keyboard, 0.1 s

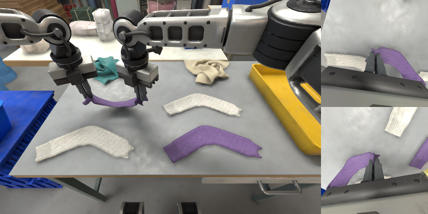R -65 324 332, 0 100 0, 89 0 -46, 3. L -247 324 341, -1 100 0, 92 1 40, 4. Base. Head 0 49. Camera 1157, 0 75 66, 100 0 0

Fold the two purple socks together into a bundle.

R> d17 r1 s6 x3 L> d15 r1 s7 x3
